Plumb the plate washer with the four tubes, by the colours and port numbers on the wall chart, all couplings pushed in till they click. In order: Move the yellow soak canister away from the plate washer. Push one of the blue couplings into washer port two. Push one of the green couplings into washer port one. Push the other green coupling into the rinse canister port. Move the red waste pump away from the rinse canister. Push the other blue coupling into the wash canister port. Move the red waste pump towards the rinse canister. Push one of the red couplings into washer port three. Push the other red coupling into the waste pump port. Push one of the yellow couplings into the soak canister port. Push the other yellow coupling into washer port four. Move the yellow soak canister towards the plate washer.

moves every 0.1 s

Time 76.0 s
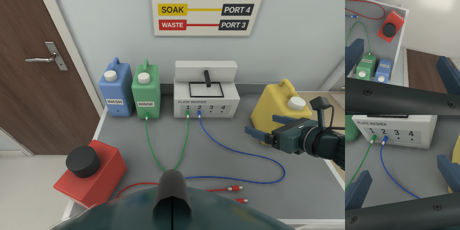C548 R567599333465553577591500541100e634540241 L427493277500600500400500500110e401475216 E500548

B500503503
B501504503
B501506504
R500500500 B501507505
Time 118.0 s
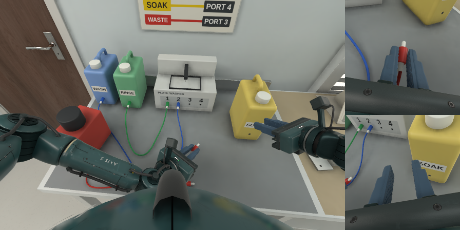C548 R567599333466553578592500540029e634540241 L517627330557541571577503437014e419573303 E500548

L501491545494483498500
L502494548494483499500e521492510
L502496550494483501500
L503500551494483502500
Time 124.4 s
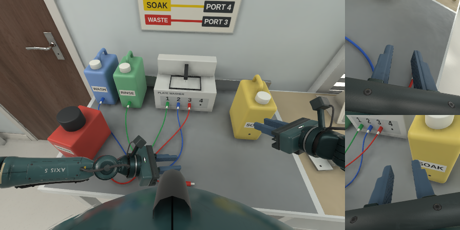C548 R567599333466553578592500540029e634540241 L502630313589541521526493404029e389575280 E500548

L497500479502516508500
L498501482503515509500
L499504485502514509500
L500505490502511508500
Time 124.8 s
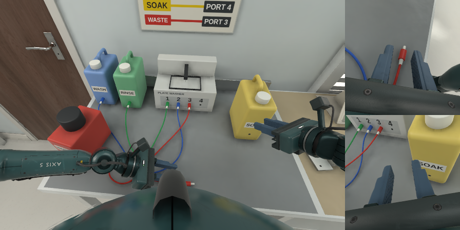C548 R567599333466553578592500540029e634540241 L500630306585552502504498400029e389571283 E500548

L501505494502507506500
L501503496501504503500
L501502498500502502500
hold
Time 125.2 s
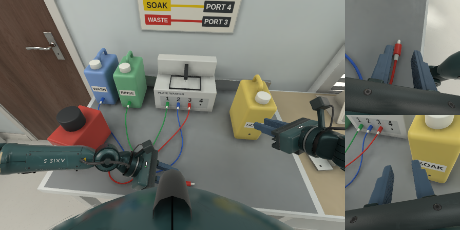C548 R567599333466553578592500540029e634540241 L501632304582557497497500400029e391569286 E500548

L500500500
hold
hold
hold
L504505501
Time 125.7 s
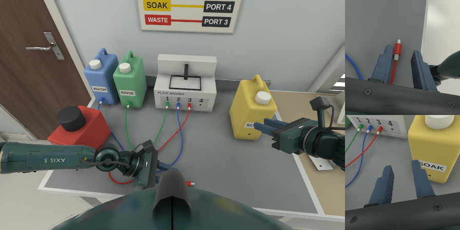C548 R567599333466553578592500540029e634540241 L501632304582558497496500400029e391569286 E500548

L509511501
L514518502
L517523502500499501500
L516523502
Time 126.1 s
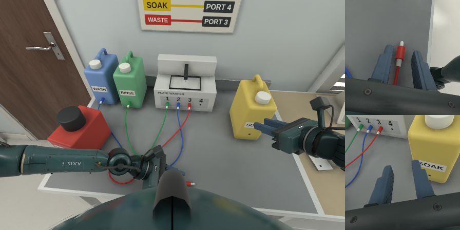C548 R567599333466553578592500540029e634540241 L506639304581558497497500400029e397574289 E500548

L511519502
L506512501
L503507500
L501503500
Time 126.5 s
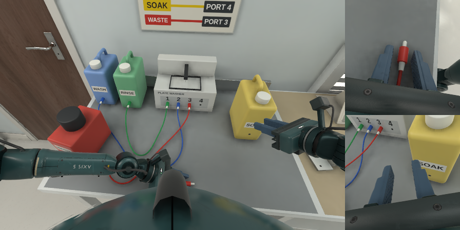C548 R567599333466553578592500540029e634540241 L510645305581558497497500400029e401578289 E500548

hold
hold
L500500500500499500471
L500500500
hold
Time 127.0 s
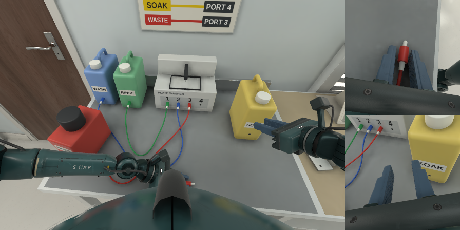C548 R567599333466553578592500540029e634540241 L510645305581558498498500400017e401578289 E500548

hold
hold
hold
hold
L500496500
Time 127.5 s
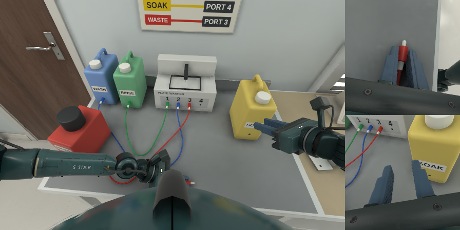C548 R567599333466553578592500540029e634540241 L510645305581558498498500400014e401578289 E500548

L499491500
L496484499500498499500
L493479499500495498500
L488477498500492496500
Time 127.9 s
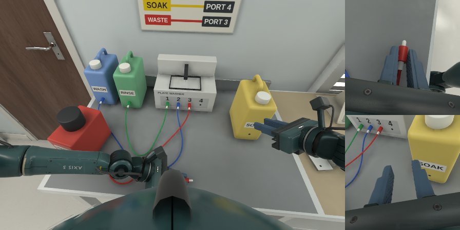C548 R567599333466553578592500540029e634540241 L507638305582557503503500400014e398574289 E500548

L482476498500488494500
L474480497500485493500
L467485497501483493500
L460489497501483492500
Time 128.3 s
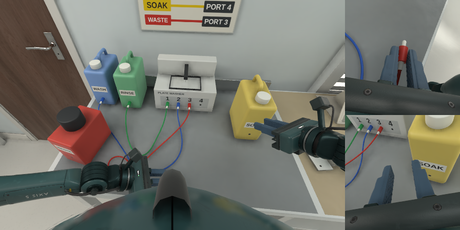C548 R567599333466553578592500540029e634540241 L495630303584549522526500403014e384578270 E500548

L455492495501484492500
L451494494502484493500
L449496494502484494500
L448497494501485495500
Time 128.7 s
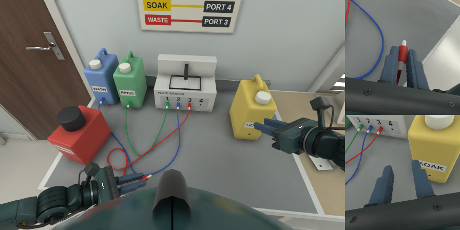C548 R567599333466553578592500540029e634540241 L476627300582541540545499411014e373571246 E500548

L446498496501485496500
L446498497500484498500
L446499498499483499500
L447500501498482500500
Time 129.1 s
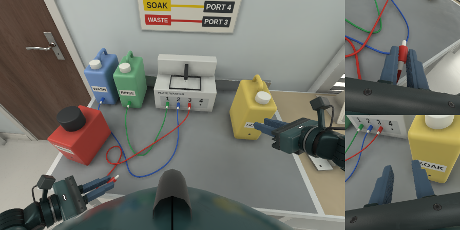C548 R567599333466553578592500540029e634540241 L450626298570538560566496425014e367556235 E500548

L448501504497481502500
L450502506496481503500
L452504508495482504500
L453505512494483505500
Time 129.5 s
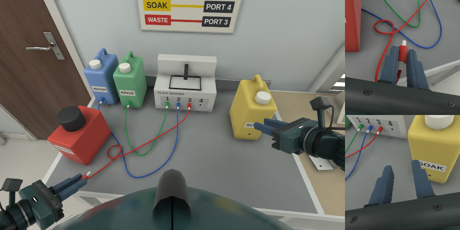C548 R567599333466553578592500540029e634540241 L429626301551545574583496445014e365540240 E500548

L455507515493483505500
L458509518493485505500
L463511519494487505500
L472512518495490504500
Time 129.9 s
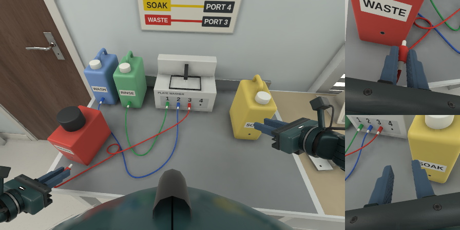C548 R567599333466553578592500540029e634540241 L412629308531554578593498464014e365534244 E500548

L480512515496493503500
L489508510498496502500
L495505505
L498503502
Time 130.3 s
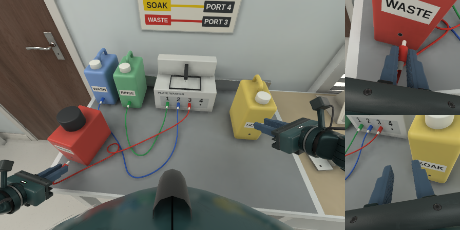C548 R567599333466553578592500540029e634540241 L408632312526557578595500469014e365538242 E500548

hold
hold
L499501503
L498503505
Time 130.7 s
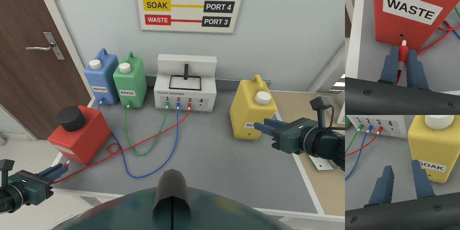C548 R567599333466553578592500540029e634540241 L407633313526557578595500469014e365539241 E500548

L498504508
L499504510
L501503511
L503501511500501501500
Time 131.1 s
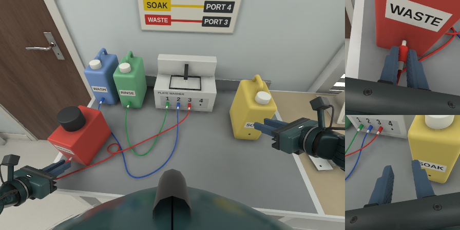C548 R567599333466553578592500540029e634540241 L408634317526557578595499468014e365543239 E500548

L503500511
L504499513
L504499513
L504499512
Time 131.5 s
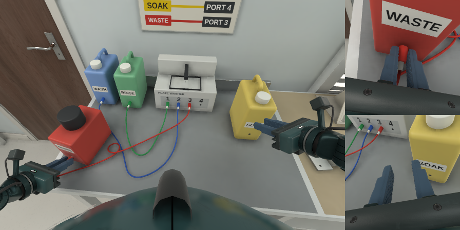C548 R567599333466553578592500540029e634540241 L408634320526558577595500468014e365546239 E500548

L503499510
hold
L501500502
L499500498
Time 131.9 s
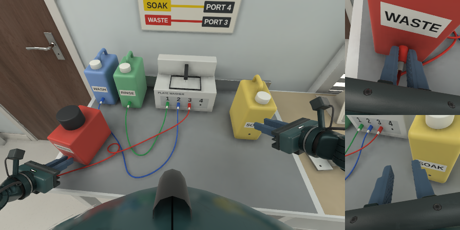C548 R567599333466553578592500540029e634540241 L408634320526558577595500468014e365546238 E500548

L500500497
hold
hold
hold
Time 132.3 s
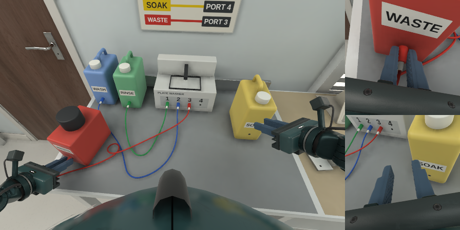C548 R567599333466553578592500540029e634540241 L408634320526557578595500468014e365546238 E500548

L500499499500500499515
L500498500
L500496498
L499493495
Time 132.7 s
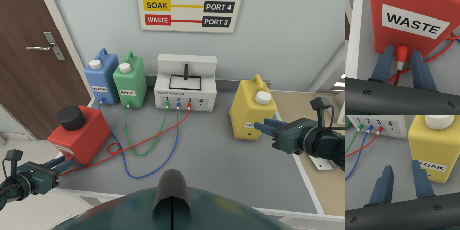C548 R567599333466553578592500540029e634540241 L408634320527557578595499468029e365545239 E500548

L498490492498502501500
L498488489496504502500
L498490489493507504500
L499494489491511505500e503471510
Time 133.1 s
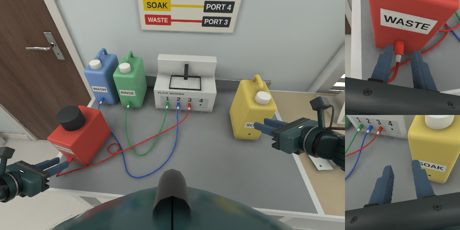C548 R567599333466553578592500540029e634540241 L407629315530564570592501460029e365532245 E500548

L500497491490513506500
L500499492489513507500
L501499493490511506500
L501498494492510505500
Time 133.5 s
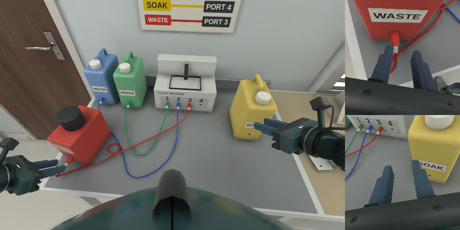C548 R567599333466553578592500540029e634540241 L407628312534577554583501445029e366523247 E500548

Re500501500 L499498493493509505500e504486509
L496497491494509505500e514468534
L497495489493511505500
L500490489495509502500
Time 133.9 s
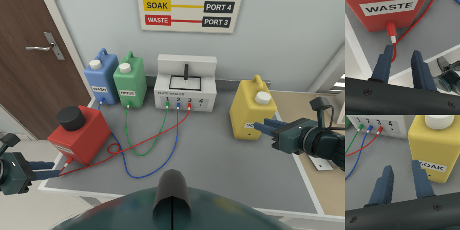C548 R567599333466553578592500540029e634540241 L406625308535584541574502433029e372511259 E500548

L499485490500504498500
L496484493505498494500
L496483499509494491500e494498478
L497484502511491490500
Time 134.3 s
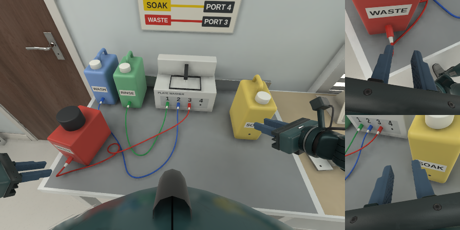C548 R567599333466553578592500540029e634540241 L404619306540578548576501435029e375504259 E500548

L497485504511489490500
L497486505511488490500
L496486506511488491500
L496485507511487491500
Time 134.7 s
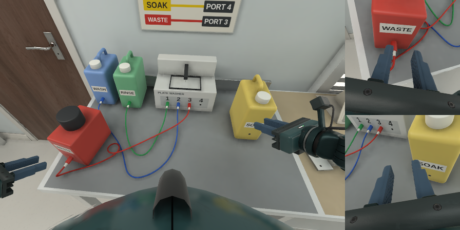C548 R567599333466553578592500540029e634540241 L403612307541562567586499449029e372507250 E500548

L496483508511487492500
L496482509511487492500
L496481511511487493500
L497478513511486494500
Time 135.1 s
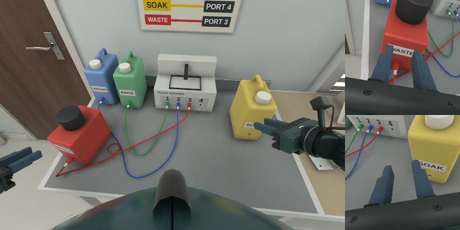C548 R567599333466553578592500540029e634540241 L401603312531543585595495468029e370509245 E500548

L499474516510486494500
L503469521506488496500
L507466527501489498500
L512466530496493501500e510477501
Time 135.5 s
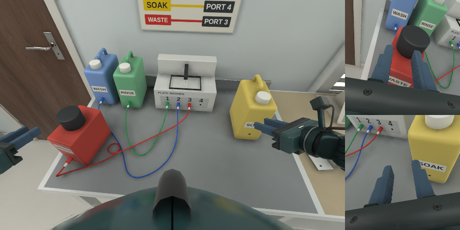C548 R567599333466553578592500540029e634540241 L403589323517536592599492485029e371507242 E500548

L517468530492497503500e516469509
L518474527490501505500e522465516
L518479523489504507500e527464520
L514486517491504506500
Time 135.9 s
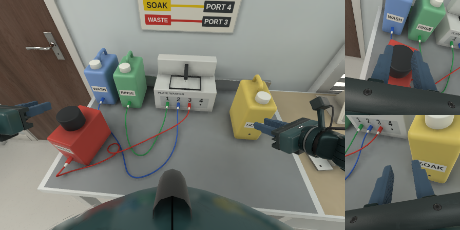C548 R567599333466553578592500540029e634540241 L411578334515550585599498484029e380492248 E500548

L509492510495503504500
L504496505498502502500
hold
hold
hold
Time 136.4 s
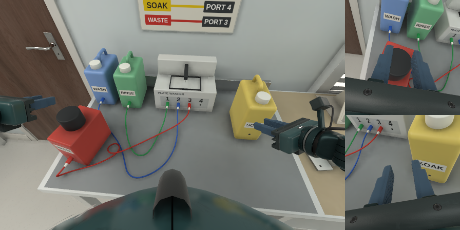C548 R567599333466553578592500540029e634540241 L413577336515553583598500482029e385487251 E500548

B499499500
B499497501
B498496502
B497494503
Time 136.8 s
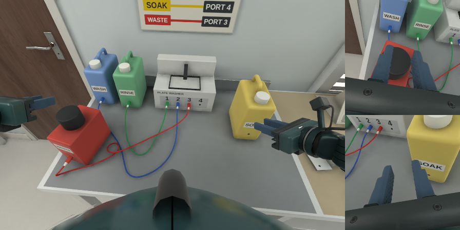C548 R567599333466553578592500540029e634540241 L413577336515553584598500482029e384487251 E500548

B495492503
B494490504
B493489505
L500500500 B492487506
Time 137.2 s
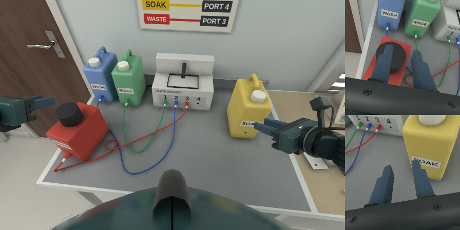C548 R567599333466553578592500540029e634540241 L413577336515553584598500482029e384487251 E500548

B491485507
B491483508
B490482508
B488480509
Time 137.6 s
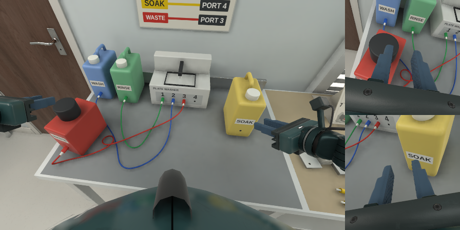C548 R567599333466553578592500540029e633540241 L413577336515553584598500482029e383487252 E500548

B487479510
B487477510
B486475511
B485474512
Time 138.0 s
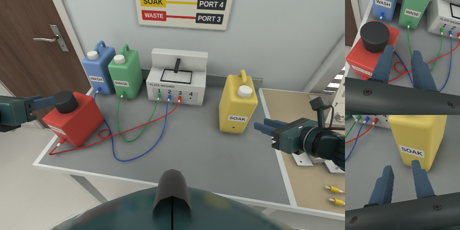C548 R567599333466553578592500540029e633540241 L413577336515553584598500482029e383487252 E500548

B484473512
B483471512
B483470513
B482469514
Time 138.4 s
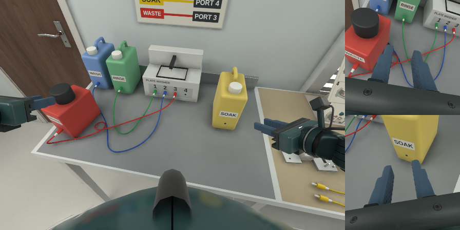C548 R567599333466553578592500540029e633540241 L413577336515553584598500482029e383487253 E500548

B481468515
B481466515
B480465516
B480464516
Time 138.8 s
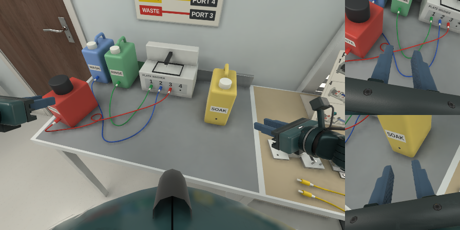C548 R567599333466553578592500540029e632540241 L413577336515553584598500482029e383487253 E500548

B479464516
B479463516
B478462517
B478461518
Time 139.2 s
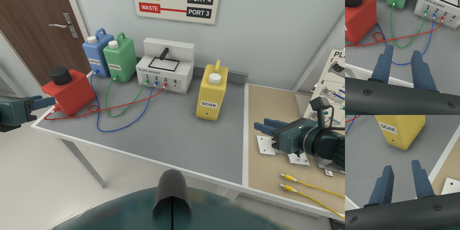C548 R567599333466553578592500540029e632540241 L413577336515553584598500482029e382487253 E500548

B478461518
B477460518
B477460518
B477460518
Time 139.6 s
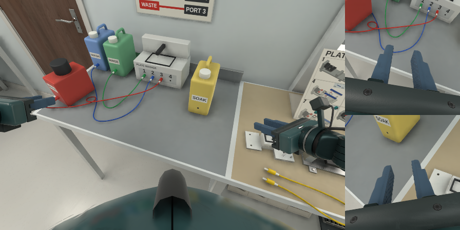C548 R567599333466553578592500540029e632540241 L413577336515553584598500482029e382487253 E500548

B477459518
B476459518
B476459518
B477459518
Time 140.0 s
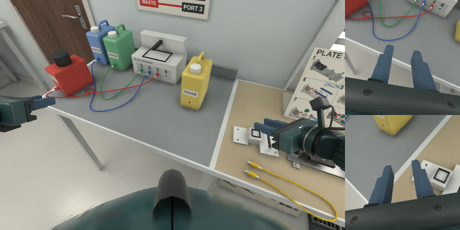C548 R567599333466553578592500540029e632540241 L413577336515553584598500482029e382487253 E500548

B477459518
B477460518
B477460518
B477460518
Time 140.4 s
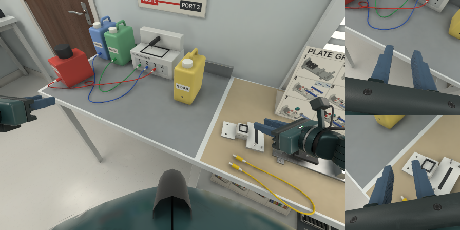C548 R567599333466553578592500540029e632540241 L413577336515553584598500482029e382487253 E500548

B477460518
B478461518
B478462517
B479462517
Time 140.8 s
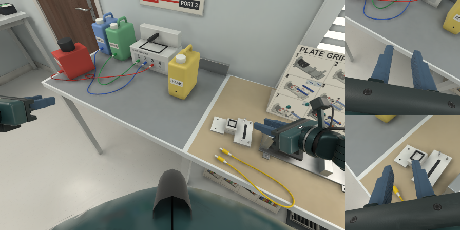C548 R567599333466553578592500540029e632540241 L413577336515553584598500482029e382487253 E500548

B479463516
B479464516
B479465516
B480465516
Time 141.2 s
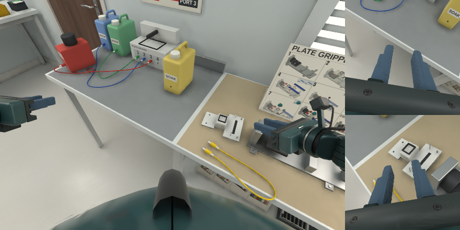C548 R567599333466553578592500540029e632540241 L413577336515553584598500482029e383487253 E500548

B481466515
B482468514
B483470514
B483471513
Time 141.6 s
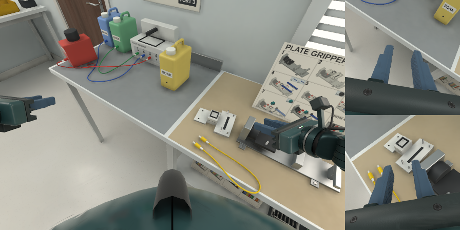C548 R567599333466553578592500540029e633540241 L413577336515553584598500482029e383487253 E500548

B483471513
B484473512
B485474511
B486476511
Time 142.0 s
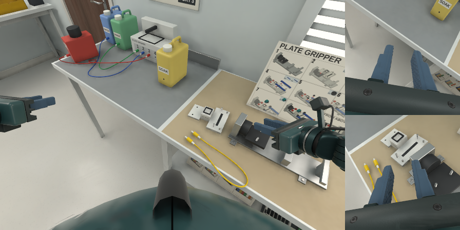C548 R567599333466553578592500540029e633540241 L413577336515553584598500482029e383487252 E500548

B487478510
B488479509
B489480509
B490482508
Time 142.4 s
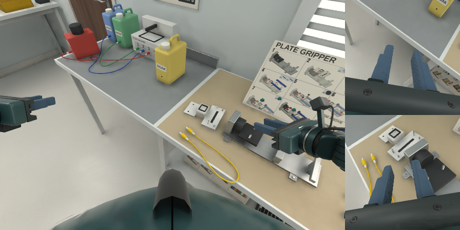C548 R567599333466553578592500540029e633540241 L413577336515553584598500482029e383487252 E500548

B491484507
B492486506
B492488506
B493489505
